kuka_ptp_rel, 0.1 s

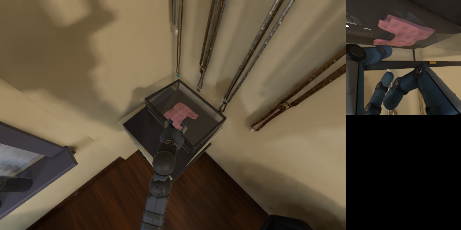R joints -16 8 114 -1 -73 -38, 493 144 145, 72 21 -66, 31 75 58, 54, tips 0 -34 146, -21 0 94, 0 35 147, -35 0 147. Torso joints 382. Base. Camera 258 31 753, 43 23 -87, 47 -88 0

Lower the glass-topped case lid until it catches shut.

PTP_REL {A1 -1.02, A2 0.07, A3 0.06, A4 2.78, A5 -0.28, A6 0.47}
GRIP(53.4)
